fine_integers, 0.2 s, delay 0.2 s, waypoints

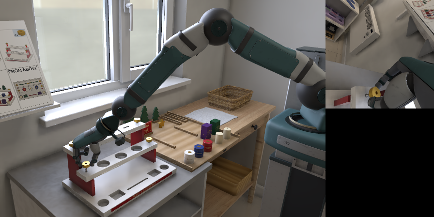R 497 -531 936, -6 -18 -98, 78 -62 7, 11, tips 14 27 124, 16 63 126, 7 44 66. Base. Camera 935 196 1439, -70 -63 -35, -68 73 3
49707,-53052,93634,27029,12844,-1946,1109,1420,2706,12447,1557,6259,12588,667,4371,6631,0,0,0

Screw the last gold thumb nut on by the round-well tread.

49741,-53055,92708,27084,12891,-1866,0,1559,3242,12341,1626,5702,12456,663,4381,6618,-71,-1,-3
